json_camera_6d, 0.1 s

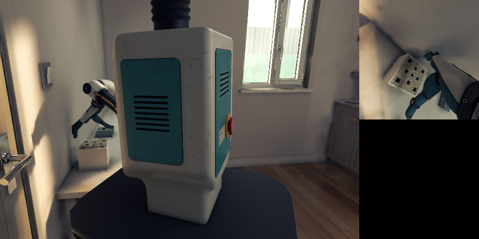R -388 66 1119, 17 86 48, -97 24 -10, 96, tips 15 -36 106, 21 130 107, 4 130 108, -13 131 104, -30 123 86. Base. Camera 1269, 1 -97 -26
{"arm": {"position": [-0.388, 0.066, 1.119], "rotation": [0.197, 0.448, -0.872, -0.966, 0.240, -0.095], "gripper": 0.096, "thumb": [0.015, -0.036, 0.106], "index": [0.021, 0.130, 0.107], "middle": [0.004, 0.130, 0.108], "ring": [-0.013, 0.131, 0.104], "little": [-0.030, 0.123, 0.086]}, "base": [0.000, 0.000, 0.000]}

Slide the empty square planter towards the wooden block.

{"arm": {"position": [-0.388, 0.087, 1.124], "rotation": [0.197, 0.447, -0.872, -0.966, 0.240, -0.095], "gripper": 0.096, "thumb": [0.015, -0.037, 0.106], "index": [0.021, 0.131, 0.107], "middle": [0.004, 0.131, 0.108], "ring": [-0.013, 0.131, 0.104], "little": [-0.031, 0.125, 0.084]}, "base": [0.000, 0.000, 0.000]}
